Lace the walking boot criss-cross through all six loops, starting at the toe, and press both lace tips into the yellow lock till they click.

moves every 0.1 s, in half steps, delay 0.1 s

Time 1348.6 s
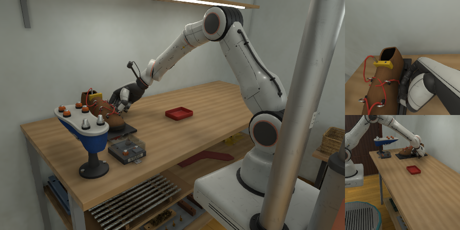C522 R435607502461571441437526573000t524556654i526576657m509564589r486561579l469560572e540502447

hold
R503498500
R504496502
R506496503t500504498
R507496505t500503498i500497499m500500501r500500501l501499501
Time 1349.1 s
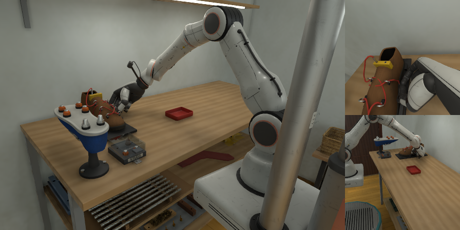C522 R435607502461571441437526573000t524556654i526576657m509564589r486561579l469560572e541502447

R507496505t500502499i500498500m500499503r500499503l501499503
R507496505m500499504r500499504l501498504
R506496503t501501500i501497499m500499504r500499504
R504498502t501502499i501497498l501499502
Rt501503499i501497498r499500500l501500500
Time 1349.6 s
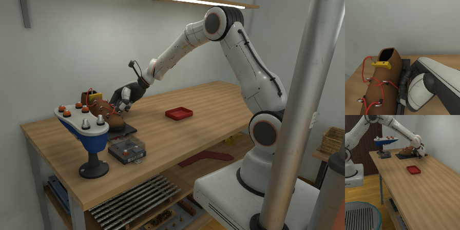C522 R436606504461571442437526573000t524556654i527574657m509563594r486559584l469557576e541502448

R503498500i500497498m500500499r500501498
Rt500504499i500496498m500501497r500501497l500501498
Rm500501497r500501497l500501498
Rt501503499i501497499m500501496r499501497l500501497
R503498500t500501499i500498499m499500500r500500499l501500500
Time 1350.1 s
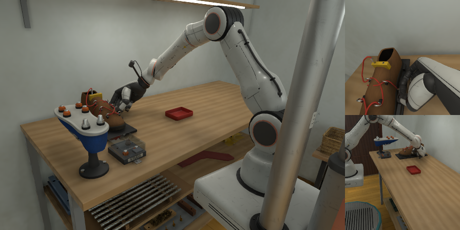C522 R436606504461571441437526573000t524557654i527574656m510564591r486560581l469559573e541502448

R504498502i500499499m500499503r500499502l501499502
R507498505t500500499i500500499
R510498505500500503500t501496500i500504500m500499507r500499503l500499502
R511498506501498504500t500492501i499509500m500500506r500498509l501498508
R514498506502494509500t500491501i499510500m500500504l500498507
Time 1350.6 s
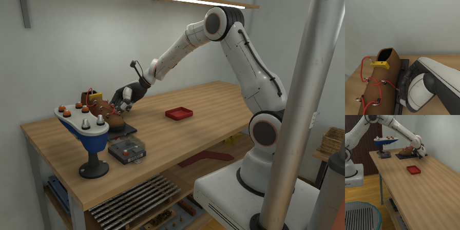C522 R438606505460571442436525573000t525553654i526579656m509562598r486558586l469557578e542503449

R513498505502490514500i499507500m500500503r500499506l500499505
R513500502502486520500t500498500m500500503r500500503l500500503
R511498501503484524500m500500503l501500502
R511498501502484526500m499500503
R508498500502486523500m499500503r500500501
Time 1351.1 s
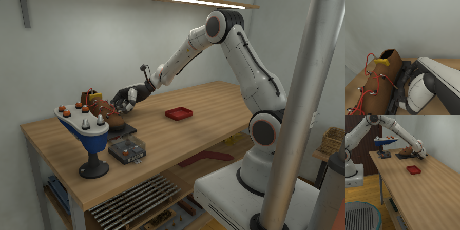C522 R440606505456565438424510564005t524547654i525586656m509562602r486557593l470555584e543506454

R507498499501490516500m500500503
R504498499500496508500
hold
R501500499499500501500
hold
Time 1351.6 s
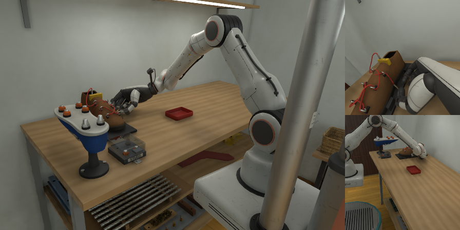C522 R441606505454562436421503561005t524548654i525587657m509562605r486557594l470555584e543508457

hold
R500496497499500499500t500501500
R497496494497500497500t500503499i500498499m500500497r500500497l500500498
R493496493496500493500t500501500i500500499m499500500r499500500l501500500
R491496490495500488500t500502499i500498499m500500498r500500498l501500498
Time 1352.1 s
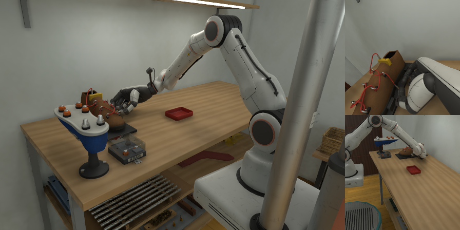C522 R440606504456562435421507561003t524549654i525586656m509562603r486557592l470555583e543508456

R489494491495500488500t500502499i500498499m500500495r500500496l501501496
R489494491493500490500m500500495
R492494491495500491500m500500496r500500496l501501496
R496496493497498494500t500497502i499502502m500500503r500500503l500499504
R499496496m500501505r500500503l501498504
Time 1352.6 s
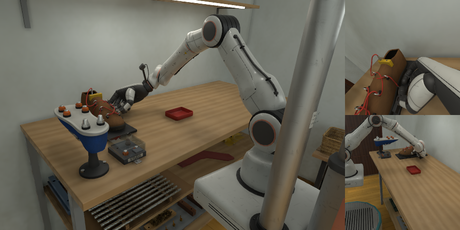C522 R438605502461562432422517560001t524551654i525584655m509562599r486557589l470556580e541508455

R501498499500500500500t500498501m500500503r500500503l500499504
Rm500500503r500500503l500500502
hold
Ri500499500m500500503
R501498499
R500500497
R499502496
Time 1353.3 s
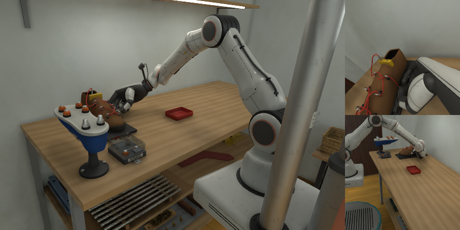C522 R438605502461562432422517560004t524548655i525586657m509562605r486557594l470555585e541508455

R499504493
R498504491
R498502491
R496502493
R497502494
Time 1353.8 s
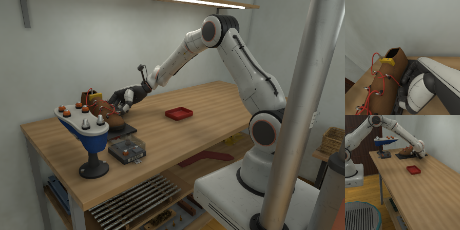C522 R437606500462562432422517560004t524548655i525586657m509562605r486557594l470555585e540508455

R499502493
hold
R500502494
R500502494500500500500
hold
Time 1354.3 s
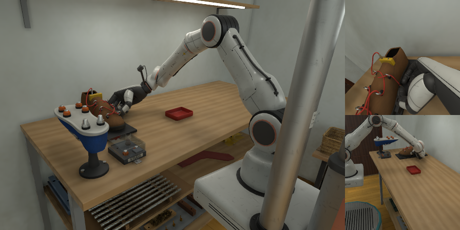C522 R436607500461562432422517560003t524548655i525585656m509562605r486557594l470555585e540508455

Ri500500501
Rt500502500i500498501
Rt500505500i500496501
hold
Rt500504500i500496500
Rt500503500i500496500
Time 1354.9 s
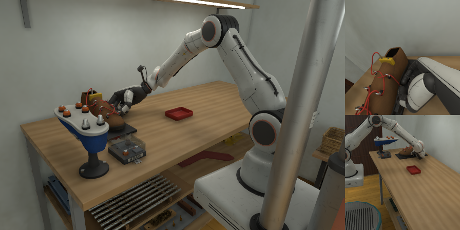C522 R436607500461562432422517560000t524553655i526581656m509562605r486557594l470555585e540508455

Rt500503500
Rt500503500i500497501
Rt500504500i500497501
Rt500504500i500497501
Rt500500499i500500499
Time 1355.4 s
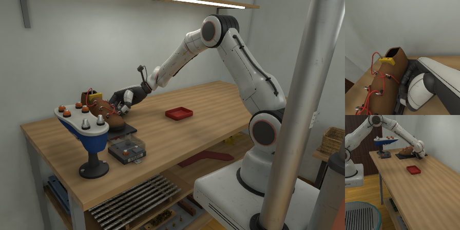C522 R436607500461562432422517560000t524557655i526578657m509562605r486557594l470555585e540508455

Rt501502497i501497498m500500496r500501497l500501497
Rm500499495r500500496l501500496
Rm500500495r500500496l501501496
R499498496500500500500t500504499m500500495r500500496l501501496
R499498493500508500500m500500495r500500496
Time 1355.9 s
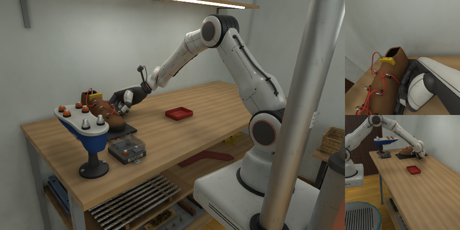C522 R436607500461562432422517560000t525556654i527577655m509562599r486557589l470556580e540508455

R500498492500514500500m500500496r500501496l500501497
Rm500500496r500501496l500501497
hold
R499502496500500500500t501503498m500501497r499501497l500501498
hold
Rr499502498l500501499
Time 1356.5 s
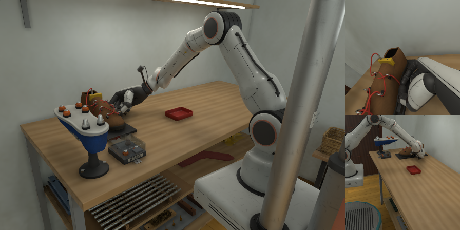C522 R436607500456562435426517565000t524556654i527577655m510563592r486558582l469558575e541506452

R499500496
R499498496499500501500
R500496497494500503500
R500494497493498504500
R501492499494498505500
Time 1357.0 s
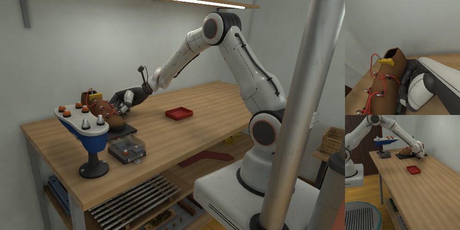C522 R436606500456559432426518564000t524556654i527577656m510563592r485560581l469559574e541507454

R501492499494498505500i500498500
R503492500493498504500t501502499i499499500m500500501r500500501l501499501
R501492501493500504500i500499500m500500503r500500503l501499502
R501494501496500504500r500499503l501499502
R503496500497500503500m499500503l501499502
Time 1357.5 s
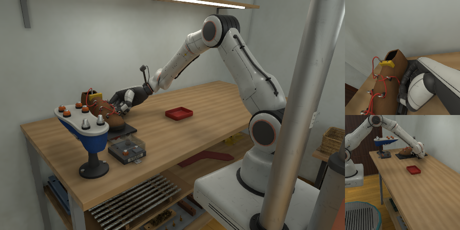C522 R436604500454553429424518563000t525557654i526577657m510563594r486559584l469558576e541509455

Rr500500501
R501498499499500501500r500500501
Rt500501500i500499499m500500501
Ri500498499
hold
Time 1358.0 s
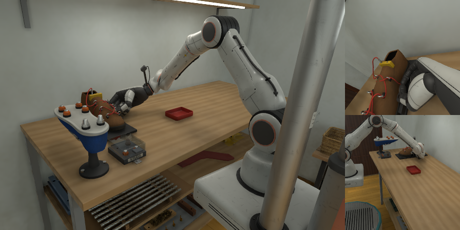C522 R436604500454552428424519562000t525558654i526577656m509562596r486559585l470557577e541509456

Rt500502499i500498499m500500499r500501499l500500499
R503496500i500497499m500501498r500501498l500501498
Rm500501497r500501497l500501498
R504494502t500502499m500501497l501501498
R504492502m500500498r500501498
R506492503
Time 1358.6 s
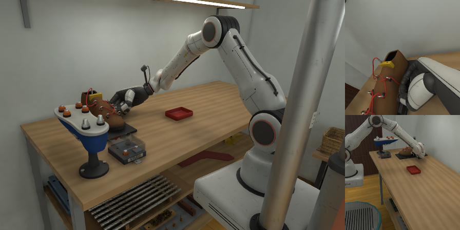C522 R436604500454552428424519562000t525558654i526576656m509563592r486560583l469558575e541509456

R504494502
hold
R501496499
R501498499t500501500i500499500m500500501r499499501l500500501
Rt500499500i500501500m500499502r499499502l501499502
Rt500495501i500504500m500498505r500498506l500499502
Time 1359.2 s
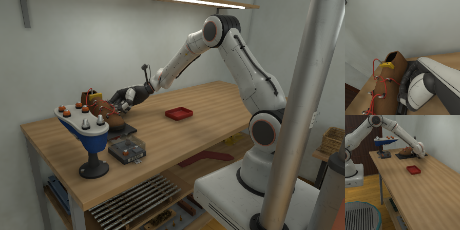C522 R437603501454552428424519562000t525558654i526576656m509563592r486560583l469558575e541508456

Rt500491501i499508500m500497507r500499506l501497505
Rt500491500i499508500m500500510r500499504l501496505
Rt500495500r500500503l501497504
Rt500498500m500502505r500500503l500500503
Rr500500503
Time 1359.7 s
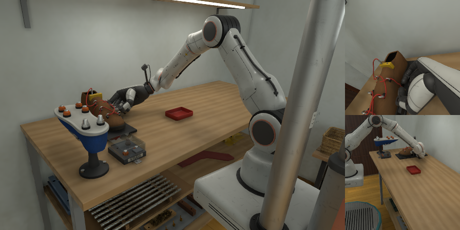C522 R437603501454552428424519562004t524548654i525586656m509561604r486558590l470554581e541508456

Rr500500503l500501502
R503498500r500499502l501501502
R504498502
R507498505
R510498508
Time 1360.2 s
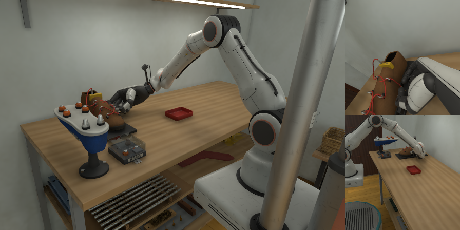C522 R437603501454552428424519562005t524548655i525586656m509562605r486557594l470555585e542509456

R511498509503500500500
R511500509507498502500
R512504511511496503500
R512506511514496504500
R511506509515496505500
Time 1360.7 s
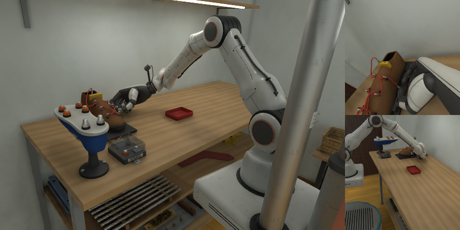C522 R440604504454557431422512562005t524548655i525586656m509562605r486557594l470555585e543509457

R510506508515496505500
R510506508514496504500
R505502506508498503500
R503500503504498502500
R501500499
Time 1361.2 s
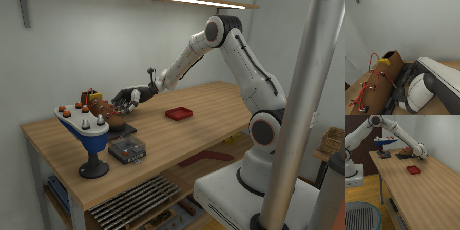C522 R442606506455562436420504560005t524548655i525586656m509562605r486557594l470555585e543509457

hold
hold
R501496499500502500500
R499496499499502496500t500501500i500499500
R496494496499504490500
R492490491498506483500
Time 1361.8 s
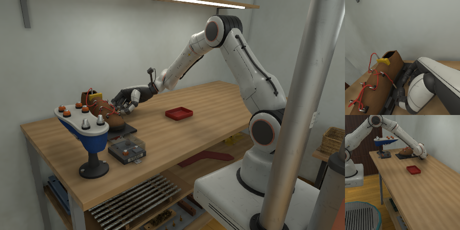C522 R441606506455563436421506561004t524548655i525586656m509562605r486557594l470555585e543508456

R489488488495508477500
R486488491497508476500
R488494489498506480500
R491500490501504489500
R493504490500502494500
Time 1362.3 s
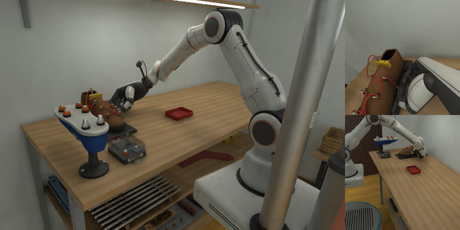C522 R438605504463568437428522566004t524549655i525585656m509562605r486557594l470555585e541505451

R498504491
R499502493
hold
hold
hold
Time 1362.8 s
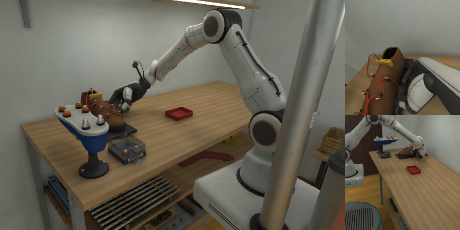C522 R437606502464569437429523566004t524549655i525585656m509562605r486557594l470555585e541505451

R501500499
hold
R500502494
R500502494
R499504493
R499504493
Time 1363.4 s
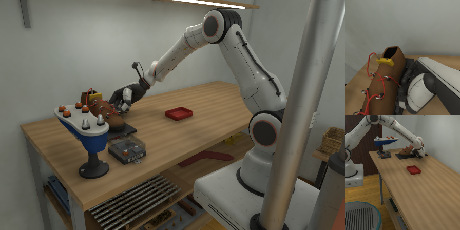C522 R437607501464569437429523566004t524549655i525585656m509562605r486557594l470555585e540505451

R499504493
R499504496
R499502496
hold
R500500494
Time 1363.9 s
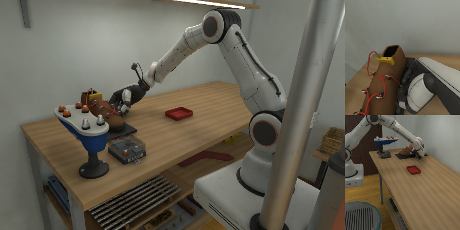C522 R436608501464569437429523566003t525549654i525585656m509562605r486557594l470555585e540505450

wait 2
Rt500501501i500498501
Rt500504500i500496500
Ri501495500
Rt500504500i501495500
Ri501495500
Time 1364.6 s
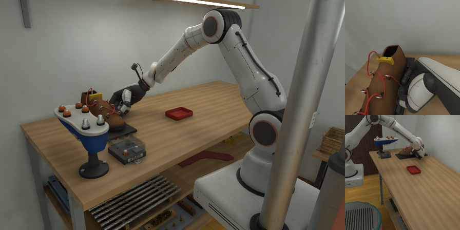C522 R437608501464569437429523566000t525553654i526582657m509562605r486557594l470555585e540505450

Rt500503501i500495500
Rt500503500i501494499
Rt500504500i501494499
Rt500504500i501494499
R499498493t499500500i500497499
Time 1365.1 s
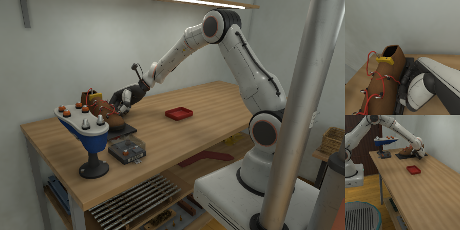C522 R437608501464569437429523566000t525557655i526579658m509562605r486557594l470555585e540505450

Rt500501499i501496498m500500499r500500499l500500499
Rt500503498i501493497m500499495r500500496l500500496
Rl501500496
Rm500500495r500500496l501501496
Rm500500495r500500496l501501496
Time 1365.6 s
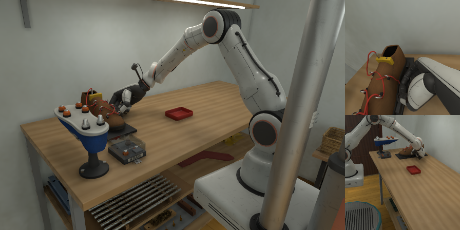C522 R437608501464569437429523566000t525558654i526578657m509562600r486557589l470556580e540505451

Rr500501496
Rm500500496r500501496l500501497
Rm500500496r500501496l500501497
Rm500500496r500501496l500501497
Rm500500496r499501496l500501497
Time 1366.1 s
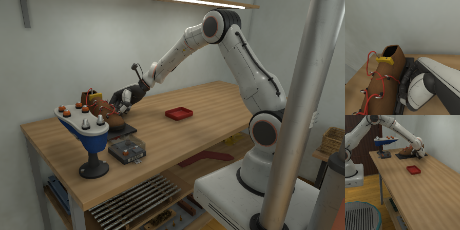C522 R437608501464569437429523566000t525558654i526578657m510562593r486558583l470558575e540505451

R500498494
R502496496m500502498r499502498l500501498
R504494499
R507494502
R507494505i501496498r500502500
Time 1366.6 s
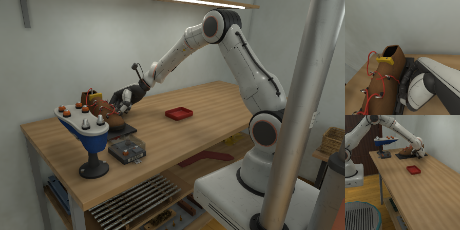C522 R437607501464569437429523566000t524558654i526577657m510564590r485560580l469559572e540505451

R507496507t500502499i500497498m500500502r500501501l501500502
R507496507m499499504r500499503l501499503
R508496506m499499505r500498504l501498504
R507494505r500499503
R507494505
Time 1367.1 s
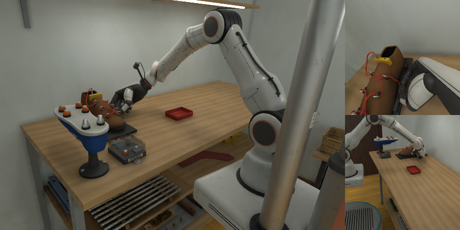C522 R439607503464569437429523566000t524557654i526577657m509562594r486559584l469557576e541505451

R507494505m500500502r500500501l501500502
R507494505
hold
hold
hold
R501498501503496503500t501503498i501496498l500500499
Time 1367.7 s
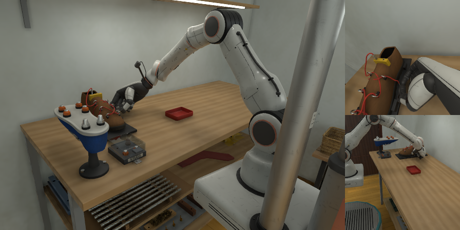C522 R440606504464569437429523566000t524557654i526577657m509562596r486559585l470557578e542505451

R501498501505492509500t501504498m500501498r500500498l500501498
R503500503508488515500i501496498m500501497r500501497l500501497
R501500504510486520500t500504499i500495498m500501496r500501496l501501497
R501498507510484520500t501505498i501495497m500501496l500501497
R501496507512486516500t500506498i501494497r499501498l500501498
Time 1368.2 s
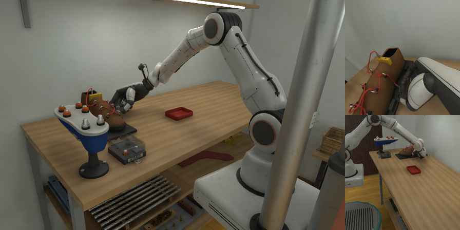C522 R439606505462569438420510559000t525559654i526575656m509563592r486560582l469558574e542508455

R502494509514488509500t501507497i502493496r499501498
R502492509513492502500i502492496m500500499
R500488508512496495500t500503499i500496498m500501496r500501497l500501497
R500486508515496492500t500499500i499499500m500500499r500501499l500501499
R501486510516496491500m500499503r500500502l501499502
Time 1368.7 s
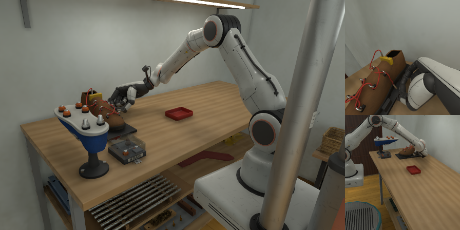C522 R439605508466575444415501553000t525559654i526575657m509565587r485561578l468560571e542507455

R499486511513498491500i500500499m500498506r500498505l501498505
R498484510513498491500m500499506r501498505
R498486510515496492500m500500504l501499503
R497486508515496492500m500500503r500500502l501499502
R495486510513496494500t501504498i501495498m500500502
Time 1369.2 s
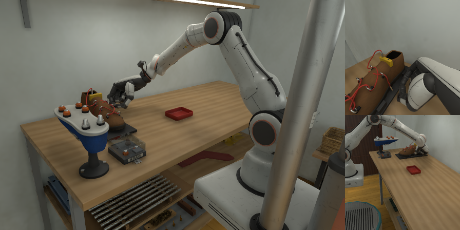C522 R439602512474584453413501550000t524558654i526577656m509563595r486559584l469558576e541505452

R495486510513496494500t501508496i502492496m500500499r499500499l501500499
R497488508512496495500t501506497i502494497m500500496r499501496l501501497
R497490506507496496500t500501500i500499500
R500492503506498497500t500499500i499500500m500501498l500501498
Rm500501501r500500501l500500501
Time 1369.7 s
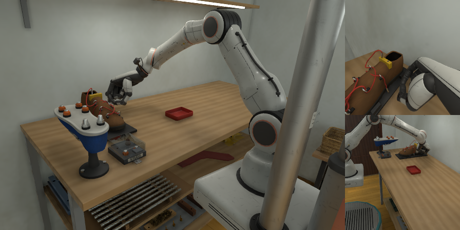C522 R438600514480590461412501547000t525558654i527576657m509562592r485560582l469558574e540505451

R501496499i500500499m500500503r500499503l500499502
Rt500501500m500499504l501499503
Rt500503499i500498499r500499503
Rt501504498i501496498m500500502
R504500499496502501500t500500499i500500499m500500503r500500502l501500502
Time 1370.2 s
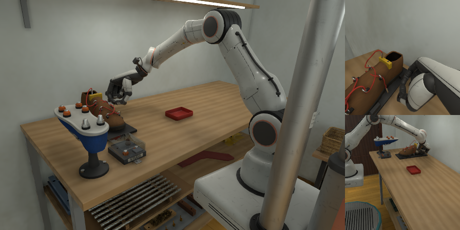C522 R438600514480590461412501547000t524558653i526576656m509562596r486558585l469557577e540505451

R509504498491504505500t500493501i499506500r500500503l501499505
R513512494483508510500t500489502i499511501m500500503r500501505l500499506
R516516491475510514500i499509501m500500503r500501504l500499505
R519518494471512516500m500500503r500500503
R520518492471512516500m500500503r500499502
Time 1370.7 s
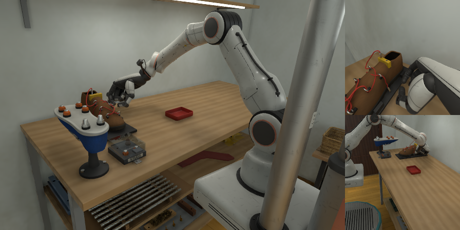C522 R440602512470582450415501552004t524548655i526587657m509562600r486559591l469556584e542507454

R520518490472512517500m499500503
R517516490474512516500m499500503r500499501l501500500
R513514494478508512500m500500503r500499501
R509508495485506508500r500499501
R506502497
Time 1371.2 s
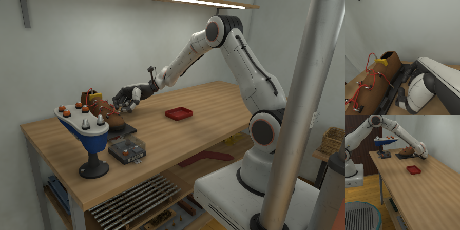C522 R443606510455564437420503560006t524547655i525587657m509562605r486557593l470556584e544509458

hold
hold
R499498496499500496500t500501500i500499500
R493496493498502491500t500502499i500499499m500500499r500500499l500500499
R489494488496504487500t500501500i500499500m499500500r499500500l501500500
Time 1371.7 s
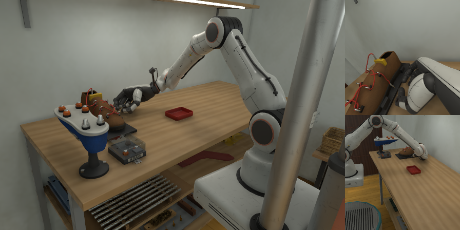C522 R443606509455563436421506561005t524548655i525587657m509562605r486557594l470556584e544509458

R487492485497504481500t500501499i500500499m500500499r500500499
R484492485495504477500t500503499i500498499m500500496r500501496l500501497
R482492484495506477500m500500495r500500496l501500496
R485494484497506481500m500500495r500500496l501500496
R488496487498504486500t500497501i500501501m500500504r500500504l500499503
